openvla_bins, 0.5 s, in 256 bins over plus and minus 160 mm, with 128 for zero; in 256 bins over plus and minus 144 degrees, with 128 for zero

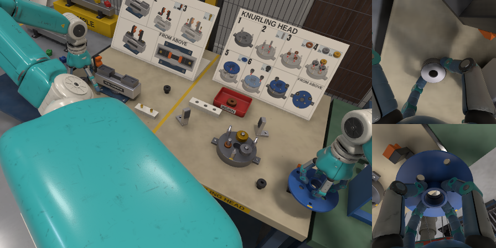R 328 151 676, -13 69 71, -40 62 -67, 33, tips 0 -23 122, 24 0 123, 0 24 123, -23 0 122. L -392 -169 1019, -12 68 72, 68 -47 57, 34, tips 0 22 124, 98 0 106, 0 -25 124, -98 0 106. Base. Camera 681, 13 -69 -72

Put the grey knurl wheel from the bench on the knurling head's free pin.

128 128 128 128 128 128 37 128 128 128 128 128 128 128 128 128 128 128 128 140 88 84 128 128 128 40 128 128 128 128 128 128 128 128 128 128 128 128 128 128 128
